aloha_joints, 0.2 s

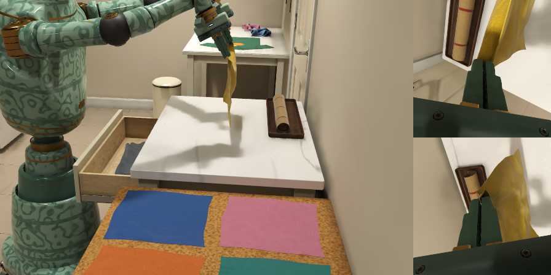R joints 106 11 -75 56 100 -106 -15, 697 -101 1128, 48 0 -88, -88 -1 -48, 2. L joints 109 19 -80 63 105 -104 -14, 690 144 1128, 47 1 -88, -88 -1 -47, 2. Torso joints 296. Base. Camera 791 -1621 1461, -9 92 -38, 99 11 2
[1.894, 0.330, -1.388, 1.093, 1.828, -1.816, -0.244, 0.02, 1.857, 0.200, -1.301, 0.980, 1.753, -1.844, -0.256, 0.01, 0.296, 0.000, 0.000, 0.000]

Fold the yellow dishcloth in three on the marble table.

[1.894, 0.330, -1.388, 1.093, 1.828, -1.816, -0.244, 0.04, 1.856, 0.200, -1.301, 0.981, 1.752, -1.844, -0.255, 0.00, 0.296, 0.000, 0.000, 0.000]
